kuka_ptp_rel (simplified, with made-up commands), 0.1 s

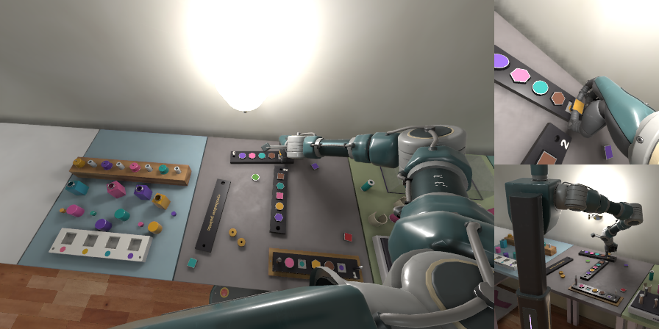R joints 63 46 -106 82 24 -40 89, 580 -245 32, 0 0 -100, 99 -17 0, 11, tips 17 28 106, 18 65 108, 6 45 63, -10 42 56, -22 42 51. Torso joints 826. Base. Camera 121 -17 753, 52 -9 -85, -17 -99 0

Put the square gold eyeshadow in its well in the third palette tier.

PTP_REL {A1 -0.08, A2 -0.02, A3 0.02, A4 -0.13, A5 -0.05, A6 0.11, A7 0.02}
GRIP(0.0)
